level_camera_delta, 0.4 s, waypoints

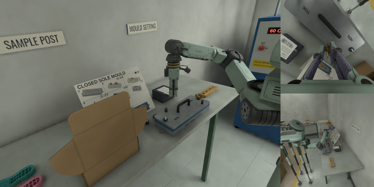R 152 372 736, 0 100 0, -13 0 -99, 15. Base. Camera 531, -4 44 90, 100 9 0

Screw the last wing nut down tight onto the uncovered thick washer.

R442518398500452500492 B500500500
